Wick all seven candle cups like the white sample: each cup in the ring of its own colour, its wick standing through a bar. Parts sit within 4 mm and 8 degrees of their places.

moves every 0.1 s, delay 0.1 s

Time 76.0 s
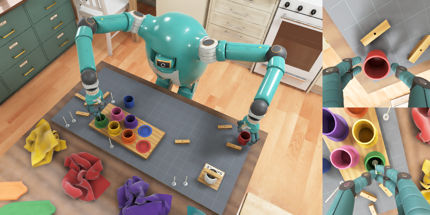C552 R419774452500600491428494431000t500493645i512506646m488504646e407700530 L605786427500600500451500587060t500539646i512461647m488462647e635710493

R500506500t500499500i500501500m500501500 Lt500495500i500505500m500505500
Rt500498500i500502500m500502500 Lt500495500i500505500m500505500
Rt500497500i500503500m500503500 Lt500495500i500505500m500505500
R500492500t500496500i500504500m500505500e503493501 Lt500499500i500505500m500501500
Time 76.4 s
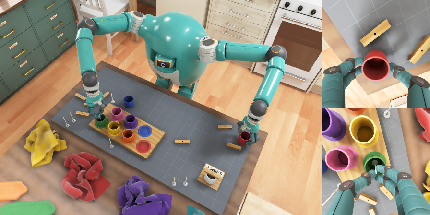C552 R419776452500600490428494431000t500492645i512508646m488505646e407701530 L605786427500600499451500587051t500535646i512466647m488466647e635710493

R500481501t500494500i500506500m500509500 Lt500497499i500502499m500502499e501502500
R507477507501498500500t500494500i500506500 L492493499500500499500t500494498i500503499m500504499
R517483516502496500500t500498500i500502500m500504500 L480483498i500502499
R525490523502494500500t500491501i500508501m500509501 L465480497501500499500t500494499i500503500
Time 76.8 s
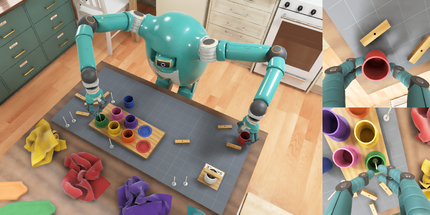C552 R420770454501600491429494430008t500487645i512512646m488511646e408697531 L604785427500600499451501587050t500534646i512467647m488466647e635711493

R532501530503493500500t500484501i500516501m500517501 L455486496502500498500
R536509533503493500500t500476500i500524500m500524500e500487510 L450492495
R536511533503492500500t500478500i500522500m500523500 L449494494501500498500
R536512533503492500500m500515500 L449495495501500498500
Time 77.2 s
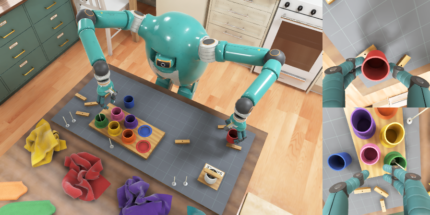C552 R434769466501600494436496423037t500472646i512526647m488526647e407691536 L585779425502600501451500587050t500534645i512467647m488466647e630709483

R535513532503492500500 L448496495501500498500
R532514530503493500500 L448498495501500498500
R528512526502495500500e506495497 L448499495501500498500
R519507517501497500500 L449498495501500499500
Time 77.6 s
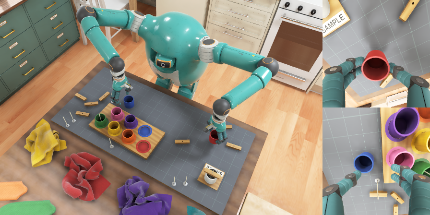C552 R449775480501600499446499416065t500458646i512540647m488540647e408689537 L563777423506600503451500587050t500534645i512467647m488466647e617708467

R508503507 L448498495501500499500e458494472
L448499495501500498500
L448497494
L449498495501500499500
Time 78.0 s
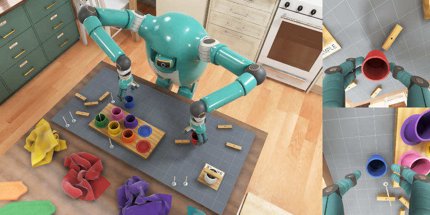C552 R454777485501600499448500414065t500458646i512540647m488540647e409688536 L540776421509599505451500587050t500534645i512467647m488466647e599706454

L449499495501500498500
L449499495501500498500
R499500500 L448498495501500498500
L449498495e445503493
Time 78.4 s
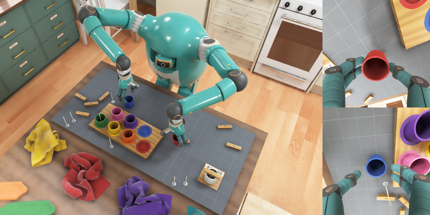C552 R454777485501600499448500414065t500458646i512540647m488541647e409688536 L517776419512599507451500587050t500534645i512467647m488466647e577707446

L449499496501500499500e445503498
L449500495501500498500e441507502
L448501495
L452503495500500499500
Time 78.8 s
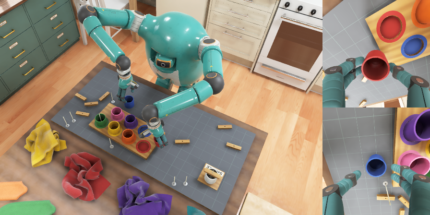C552 R454777485501600499448500414065t500458646i512540647m488541647e409688536 L494775417515598509451499587050t500534645i512467647m488466647e552709445

L459506495500500498500
L474506497
L490502499
Lt500495499i500504499
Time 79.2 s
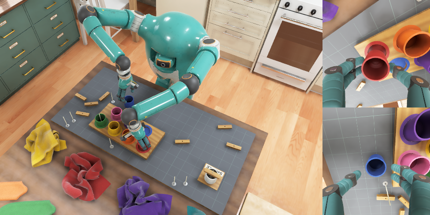C552 R454777485501600499448500414065t500458646i512540647m488541647e409688536 L476778415517598510451500587050t500534645i512467647m488466647e529716450

hold
Li500505499m500505499
R500509500 L499504500t500490498i500508498m500508498
R501521500500499500500 L499509501499500501500t500485497i500512498m500512498
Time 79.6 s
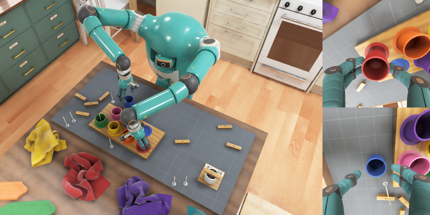C552 R454777485501600499448500414065t500458646i512540647m488541647e409688536 L476777415517598510451500587050t500534645i512467647m488466647e529716450

R501524500 L500510501t500483496i500512497m500513498
R501518500t500502500i500498500m500498500 L500507500
R500511500500500500500t500505500i500495500m500495500 L498504499i500512498
R499507500 L496502498500500501500
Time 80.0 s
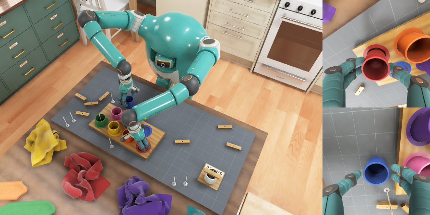C552 R455785485501600500449500414065t500458646i512540647m488540647e409692533 L476781415516598509451500587048t500533645i512468646m488467646e530717449

R500503500t500505500i500495500m500495500 L499502499497500506500
Rt500505500i500495500m500495500 L504503501493500511500t500485497m500512498
Rt500505500i500495500m500495500 L507504503493500512500t500493499i500506499m500506499e540486488
Rt500505500i500495500m500495500 L505505503495500509500t500501500i500500499m500499500
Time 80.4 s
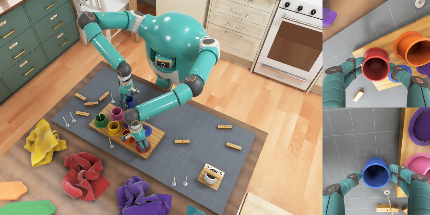C552 R455787485501600500449500414053t500464646i512534647m488534647e409693532 L476782415505600502451500587048t500533645i512468647m488467647e541714446

Rt500501500i500499500m500499500 L502504502498500505500t500501500i500498500m500498500
Rt500507499i500495499m500495499 Lt500502500i500497500m500497500
R501490496t500513497i500491498m500491498e503494501 L500493500t500503500i500496500m500496500
R505474491499500498500t500517496i500487497m500488497e504489504 L500482500500500500500t500508500i500493500m500493500
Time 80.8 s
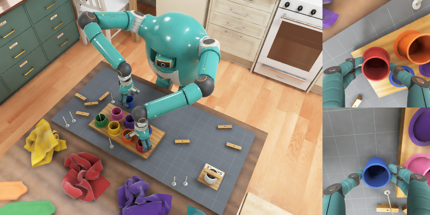C552 R454787485501600500449500414051t500465646i512533647m488533647e409693532 L477784416499600499451500587052t500535646i512466646m488465647e546713445

R511466480498500497500e506490501 L506476495t500507500m500494500
R516467467498500496500t500517496i500487497m500487497e513496490 L515478488499500500500t500501500i500501500m500501500
R521473458498500496500e521500480 L525482478498500500500t500488500i500512500m500512500
R523478454497500496500e524504476 L532486471t500488500i500512500m500512500
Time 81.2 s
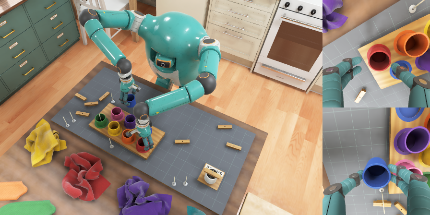C552 R460773473506600497449501414048t500467645i512532647m488532646e415690529 L481774412498600498451501587062t500541646i512462647m488461647e551708445

R524484454497500496500e525508475 L537492468499500500500t500488500i500512500m500512500
R524488453497500496500e528512473 L538493468498500501500t500487500i500512500m500512500
R524497453497500496500e530516473 L538493468497500501500t500487500i500512500m500512500
R523509454497500496500e531524472 L538495467t500494500i500504500m500505500e512503497
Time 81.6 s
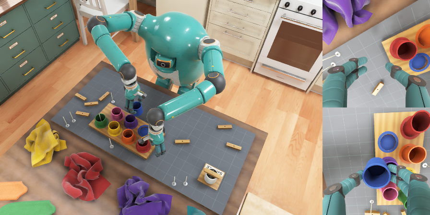C552 R469766455511599494449500414048t500467645i512532647m488532646e424693520 L495770400498600496451502587036t500527646i512474647m488474647e558708445

R518520463497500496500e523526478 L537494467498500500500t500494498i500504499m500505499e512501500
R510530477497501497500 L537493468497500500500t500496500i500504500m500504500
R504532491498501498500 L538501469498500499500t500495498i500504499m500504499
R501510496 L537494467497500501500t500491497i500507498m500507498
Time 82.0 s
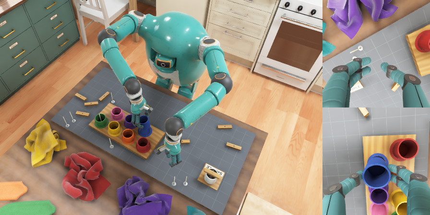C552 R477776440516598491449501414048t500467645i512532647m488532646e434705510 L512768385498600493451505587019t500518645i512481646m488482646e564709444

L535499471t500499500i500501500m500501500
R499501500 L530504474t500495499i500504499m500504499
R499501500 L519505482499500500500t500504502i500497501m500498501
L508503493t500498500i500502500m500503500
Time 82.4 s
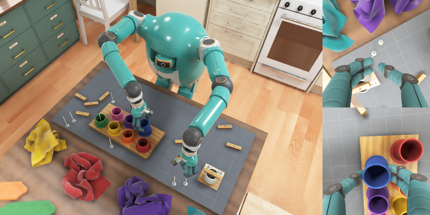C552 R478778438517598489449500414048t500467645i512532647m488532646e434706510 L528768371496599490451506587009t500512644i512486645m488486646e564714443

L501500499499500499500t500504502i500499501m500499501
Lt500503501
hold
hold
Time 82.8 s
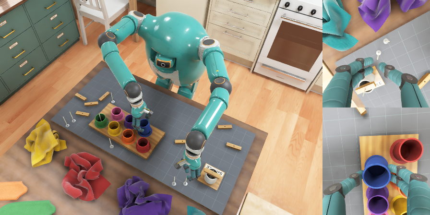C552 R478778439517598489449500414048t500467645i512532647m488532646e434706510 L529768370497599489451508587012t500514645i512486646m488486646e564714443

R500505500500500499500t500515497i500488498m500489498 L500512500
R500510500t500512497i500491498m500491498 L500522500
R500510500t500510498i500492499m500492499 L500523500e503506499
R500506500t500509498i500493499m500493499 L500516500t500496500i500504500m500504500
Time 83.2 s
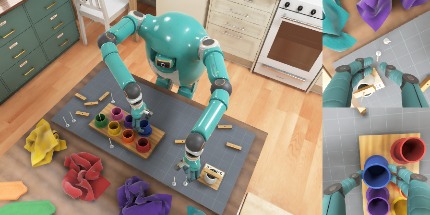C552 R477781439518598489449500414048t500467645i512532647m488532646e433708509 L529773370497599489451508587014t500516645i512485646m488486646e565716443

R498503502t500508498i500494499m500494499 L500509500t500495500m500505500
R497501502501500501500t500507499i500494499m500495499 L500505500t500495500i500505500
R500502500505500507500t500506499 Lt500495500i500505500m500505500
R505504497507500512500t500505499i500496499m500496499 Lt500495500i500505500m500505500
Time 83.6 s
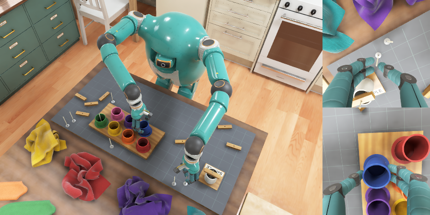C552 R477782439517598490449500414049t500466645i512532647m488533647e433708509 L529778370497599489451508587006t500512646i512489646m488489647e565718442

R506505496506500512500t500502500i500499500m500499500 Lt500495500i500505500m500505500
R504504498504500508500t500499500i500501500m500501500 Lt500499500i500501500m500501500
R501502499t500498500i500502500m500502500 Lt500496498i500503499m500503499
R500499500501500501500t500497500i500503500m500503500 L498497502t500496498
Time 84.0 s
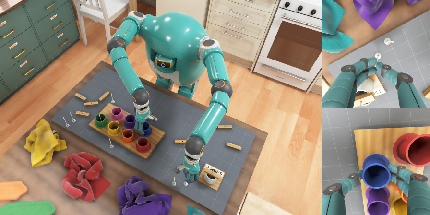C552 R479785438502600499449500414051t500465646i512533647m488534647e446711505 L529778370497599489451508587000t500508646i512493647m488494647e565718442

R500489500t500496500i500505500m500504500e505492501 L492488507i500504498
R500478502t500494500i500507500m500506500 L484479514m500502499
R491475510499500500500 L474477522
R481480520499500500500t500505500i500495500m500495500 L466482528
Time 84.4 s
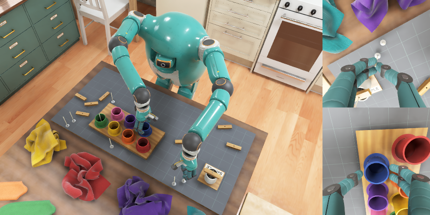C552 R478778439501600499449500414061t500460646i512539647m488538647e445705507 L524772374497599489451508587000t500506645i512494646m488495646e567712444

R472485528498500499500t500512500i500488500m500488500 L462484531i500503499
R467489534498500499500e455474528 L462487532
R465491538498500500500t500512500i500487500m500488500e456476532 L461488532
R465493538t500513500i500487500m500488500e459481534 L461489532
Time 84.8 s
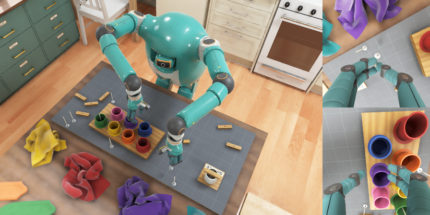C552 R467773450502600497449498414045t500468646i512531647m488530647e430697515 L509766386497599489451508587000t500506645i512494646m488495646e565708444

R465495538499500499500t500513500i500487500m500488500 L461491532
R465494537498500499500t500504499i500497499m500497499 L461490532
R465497538499500500500t500505498i500495498m500495498e467491539 L462493533e479492503
R464496538499500500500t500502500i500498500m500499500e471491542 L461490532e478490506
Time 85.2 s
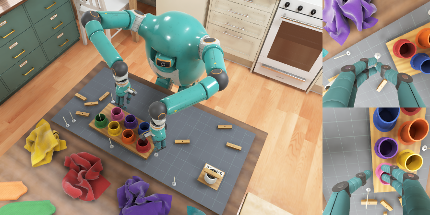C552 R452770467503600493448495414020t500481646i512518647m488518647e412690531 L492762401497599489451508587000t500506645i512494646m488495646e558704446

R465496538499500500500t500505499i500495499m500496500 L462491532e474492506
R465496536498500500500t500504499m500497500 L461491532e473492508
R469502533t500500501i500499500m500498500 L461495532
R475504527499500500500t500501500i500499500 L461497531
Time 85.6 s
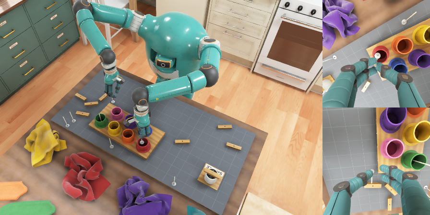C552 R436768483503599490448493415013t500485644i512515646m488516646e399688551 L475758416497599490451508587000t500506645i512494646m488495646e547700449

R486504515t500502500i500498500m500499500 L467505527
Rt500499501i500500501m500500501 L474509522
R500500499 L486507511
Rt500498501
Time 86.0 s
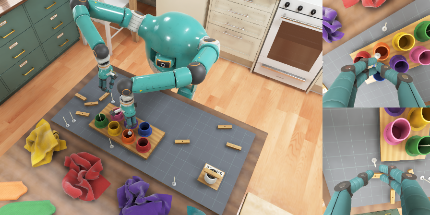C552 R429769491503599489448492415011t500486645i512513646m488515646e394689560 L460759428497599490451508587000t500506645i512494646m488495646e535701452

Rt500499500i500501500
hold
R500502500 L500502501
R500512500500499500500 L499512501500500501500
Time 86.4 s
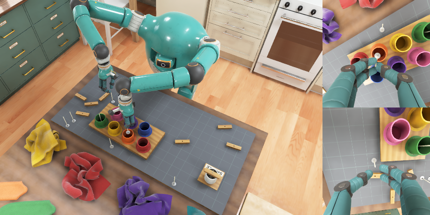C552 R429769491503599489448492415014t500484646i512515647m488515647e395690560 L459760429497599490451507587000t500506645i512494646m488495646e534701452

R500521501 L499523501501500502500
R500522500 L500528501e503509496
R500516499t500504500i500496500m500495500 L500525500
R500510500t500505500i500495500m500494500 L499519500
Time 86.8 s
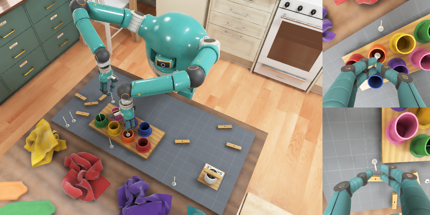C552 R429776491503599489449492414014t500484646i512515647m488515647e394692558 L459768429496599491451506587000t500506645i512494646m488495646e535704451

R500505501t500505500i500495500m500494500 L500514500t500498500
Rt500505500i500495500m500494500 L500508500t500499500i500501500m500501500
Rt500505500i500495500m500494500 L500505500t500501500i500499500m500499500
R500500500t500505500i500495500m500495500 Lt500502500i500498500m500498500
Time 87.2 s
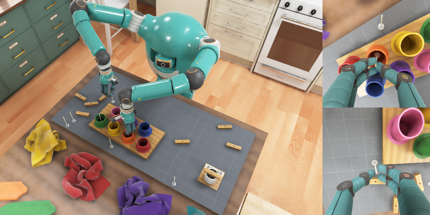C552 R429779491503599489449492414004t500489646i512510647m488509647e393693557 L459775429495599491451506587000t500506645i512493646m488495646e534707450

Rt500502499i500498499m500498499 L500498500t500504500i500496500m500496500
Rt500505498i500496498m500495498 L500489500t500505500i500495500m500495500
R500498499 L499481499t500507500i500494500m500492500
R502485494 L491480495501499503500t500506500i500495500m500493501
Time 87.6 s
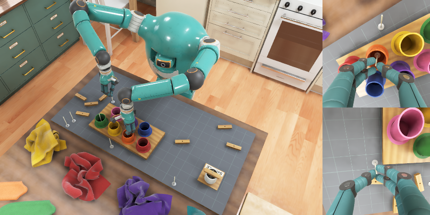C552 R429779491503599489449492414000t500493645i512507646m488505646e393693557 L459773429495599491451506587001t500510645i512490646m488492646e534707450

R505472486t500503499e510486494 L481485491502499506500
R509467475e515485484 L471494485503500509500
R512468465 L465502480503500510500t500501500
R514472459 L465505480503500509500
